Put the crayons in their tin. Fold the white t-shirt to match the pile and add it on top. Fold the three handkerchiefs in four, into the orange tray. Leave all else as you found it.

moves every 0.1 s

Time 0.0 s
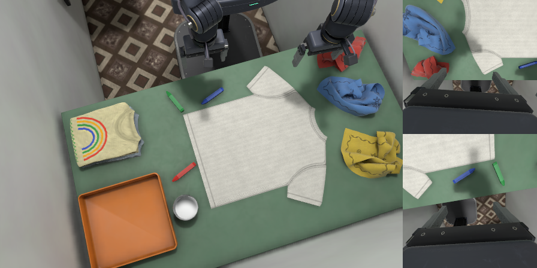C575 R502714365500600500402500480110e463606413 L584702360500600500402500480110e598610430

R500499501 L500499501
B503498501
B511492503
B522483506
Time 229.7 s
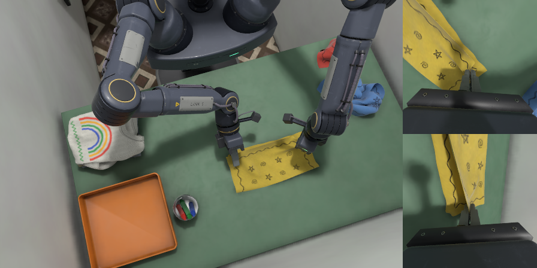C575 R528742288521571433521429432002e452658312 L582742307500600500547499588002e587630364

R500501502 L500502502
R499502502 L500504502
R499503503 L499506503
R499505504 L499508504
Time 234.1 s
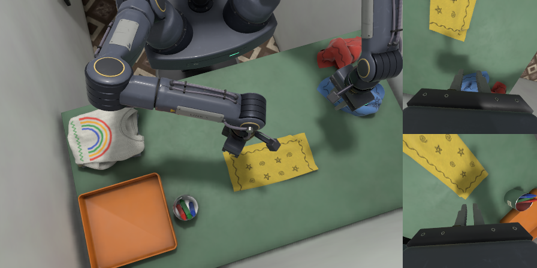C575 R523718296492599485454483413014e452645316 L599710330500600500454500589030e586608394

L500499501500500500500
hold
R500500501500500500522
R502501501500501500500
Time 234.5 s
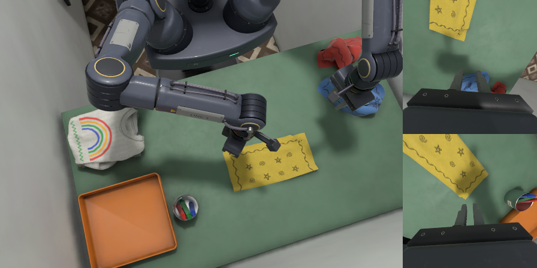C575 R524718296492599485454483413014e452645316 L599710330500600501454499589030e586608394

R505502500501504499500
R510504499502507498500
R515506498502510498500
R519508497502513497500
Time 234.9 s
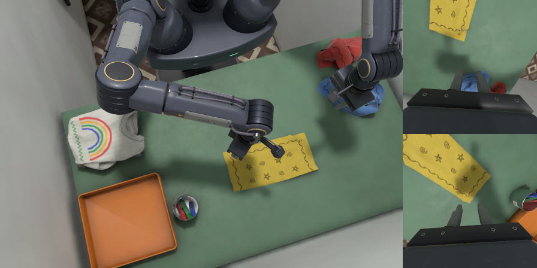C575 R529720295493599489443487419036e456648315 L599710330500600501454499589030e586608394

R521509497503514497500
R521509497503514497500
R522509497503515496500e518516495
R522510497503516496500
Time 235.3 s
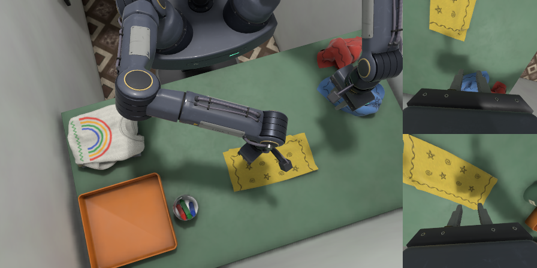C575 R538724293495600495427493432036e465653313 L599710330500600501454499589030e586608394

R521510497503515497500
R521512497502514497500
R522515497502515497500
R521519497501515497500
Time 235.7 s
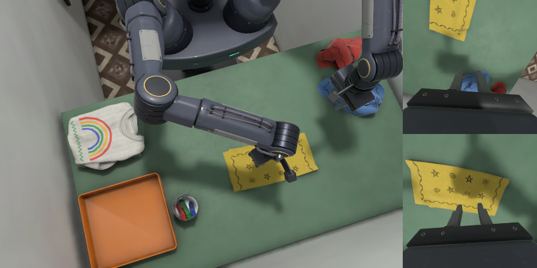C575 R548730292499600500413499451036e474659313 L599710330500600501454499589030e586608394

R519522497500515498500
R517522498500514499500
R515521498500511500500
R511516499500508500500e515516501
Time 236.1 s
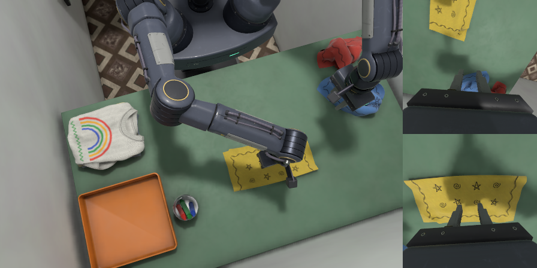C575 R556741291500600501404500471036e483665314 L600710330500600501454499589030e586608394

R507509499499506500500
R502503500
hold
hold
hold
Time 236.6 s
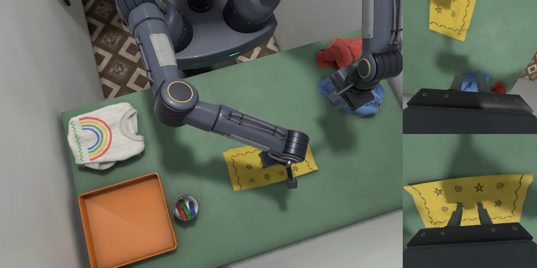C575 R558743290500600500403500475036e485668314 L600710330500600501454499589030e586608394

hold
hold
R499501501
R499502501
R499505500
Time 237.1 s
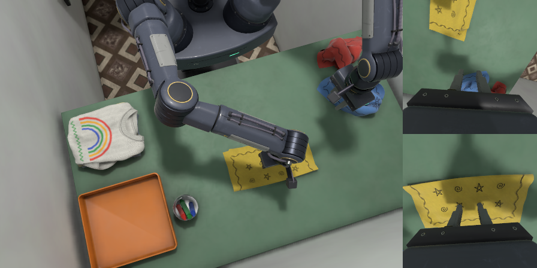C575 R558743290500600500403500475036e485668314 L600710330500600501454499589030e586608394

R500507500
R500508501
R499507501
R498505501
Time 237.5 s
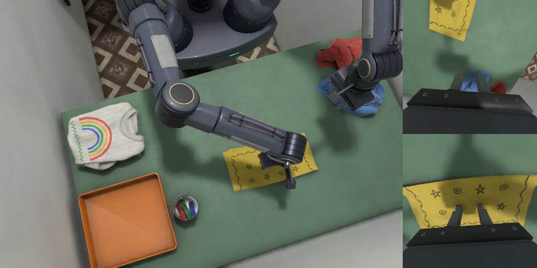C575 R558747290500600500403500475036e485670314 L600710330500600501454499589030e586608394

R499503501
hold
R499501501
hold
hold
R499501501500500500497
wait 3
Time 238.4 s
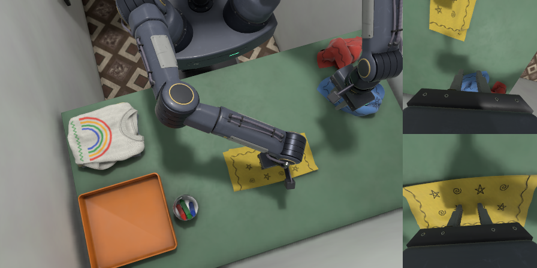C575 R558747290500600500403500475033e485670314 L599710330500600501454499589030e586608394

hold
R499501501500500500497
hold
R499501501500500500497
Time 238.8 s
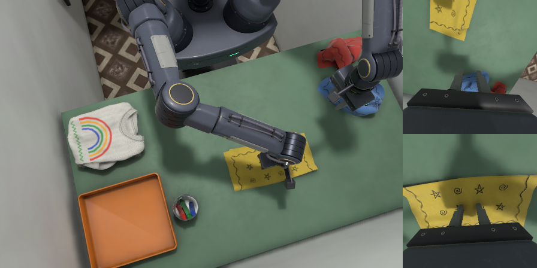C575 R558747290500600500403500475028e485670314 L600710330500600501454499589030e586608394

hold
R499501501500500500497
hold
R499501501500500500497
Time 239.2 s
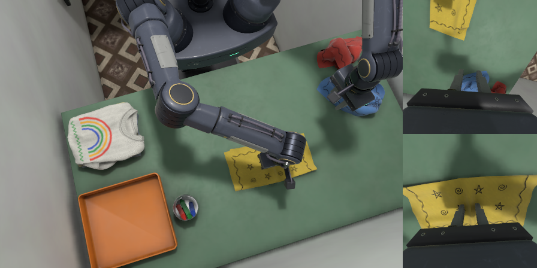C575 R558747290500600500403500475023e485670314 L600710330500600501454499589030e586608394

hold
R499501501500500500497
hold
R499501501500500500497
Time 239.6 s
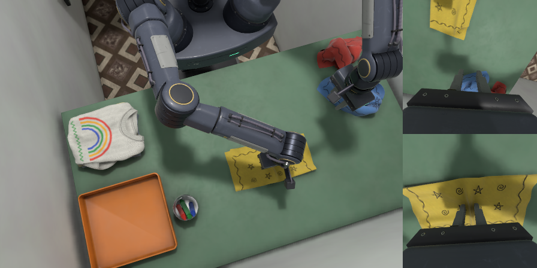C575 R558747290500600500403500475017e485670314 L599710330500600501454499589030e586608394

hold
R499501501500500500497
hold
R499501501500500500497
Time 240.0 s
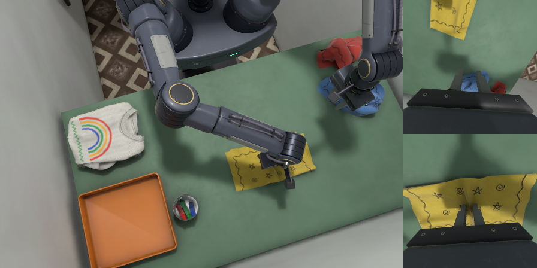C575 R558747290500600500403500475012e485670314 L599710330500600501454499589030e586608394

hold
R499501501500500500497
hold
R499501501500500500497
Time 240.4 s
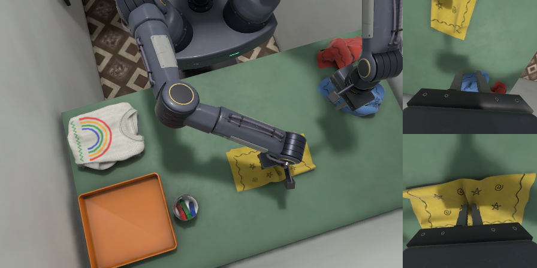C575 R558747290500600500403500475004e485670314 L599710330500600501454499589030e586608394

hold
R499501501500500500497
hold
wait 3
R500498501500500500504
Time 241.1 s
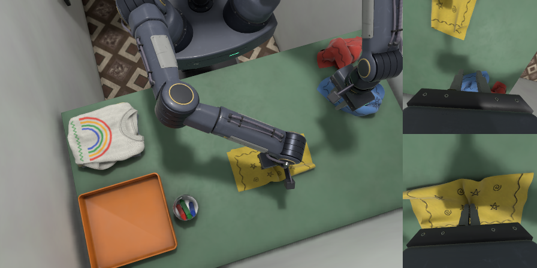C575 R558747290500600500403500475002e485670314 L599710330500600501454499589030e586608394

R500495501
R499489501
R499483501
R499480500
